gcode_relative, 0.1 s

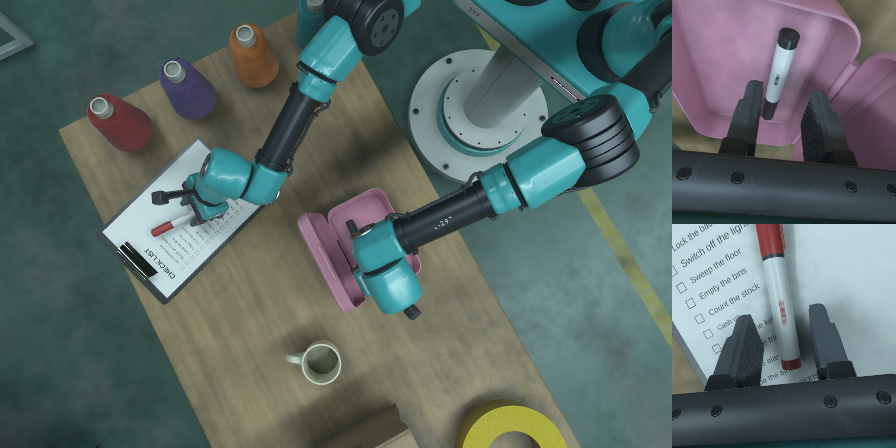R 952 -305 29, 54 -20 -82, -35 -94 0, 40. L 780 60 72, -9 -24 -97, 95 -32 -1, 35. Camera 869 33 1128, -10 -8 -99, -68 74 1

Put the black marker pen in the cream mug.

T1 G91 G1 X-0.1 Y-0.1 Z7.8
T2 G91 G1 X-0.7 Y0.9 Z-8.0 A0.0 B0.0 C-1.0 S34.5
